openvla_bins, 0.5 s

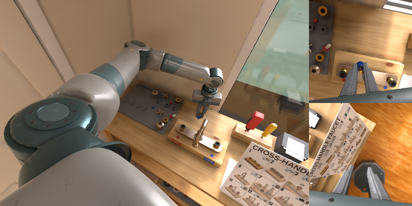R 487 276 301, 1 66 75, -21 73 -65, 40. L 253 66 806, 0 66 75, 97 16 -15, 16. Base. Head 47 48. Camera 816, 0 -67 -75

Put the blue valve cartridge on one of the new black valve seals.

129 128 128 128 128 128 79 180 179 88 128 128 128 16 128 128 128 128 128
